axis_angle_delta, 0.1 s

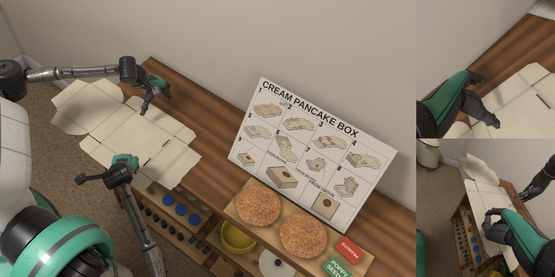R 364 22 794, 0 -1 -100, 71 71 -1, 0, tips 33 78 94, 28 110 121, 5 40 64, -10 38 59, -22 37 55. L 628 123 826, -17 2 -99, -98 6 17, 96, tips 15 12 123, 21 -106 124, 4 -107 125, -13 -107 122, -28 -104 102. Base. Camera 13 -578 1948, 45 35 -82, 61 -79 0

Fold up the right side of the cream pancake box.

right position: 0.4 0.0 -1.3; rotation: 0.05 1.00 0.07 0.1; index: 0.0 0.0 0.0; middle: 0.0 0.0 0.0; ring: 0.0 0.0 0.0; little: 0.1 0.0 0.1
left position: 2.9 0.4 1.8; rotation: 0.03 0.95 -0.32 6.1; thumb: 0.0 0.0 0.0; index: 0.0 0.0 0.0; middle: 0.0 0.0 0.0
base: 0.0 0.0 0.0
